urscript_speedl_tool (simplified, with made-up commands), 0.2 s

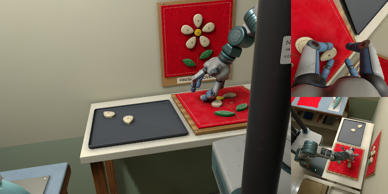R 206 363 915, -47 84 28, -15 -38 91, 58, tips 0 -39 157, 38 0 157, 0 38 157, -39 0 157. Camera 409, -3 38 93, 100 8 0

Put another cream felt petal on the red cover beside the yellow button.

speedl(in_tool([-0.007, -0.008, 0.017, 0.00, 0.00, 0.00]), a=5)
rq_move(165)
set_thumb([0.000, 0.000, 0.000])
set_index([0.000, 0.000, 0.000])
set_middle([0.000, 0.000, 0.000])
set_ring([0.000, 0.000, 0.000])
